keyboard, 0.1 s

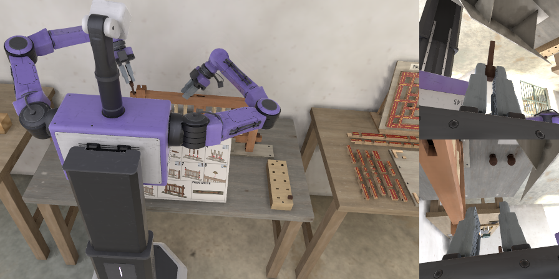R -44 894 1208, -63 76 -15, 24 1 -97, 28. L -271 811 1167, 36 80 -48, 87 -11 48, 13. Base. Camera 1276, 5 69 72, 100 -7 0

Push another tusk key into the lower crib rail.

L> a5 f18 w5 q4 l1 x13
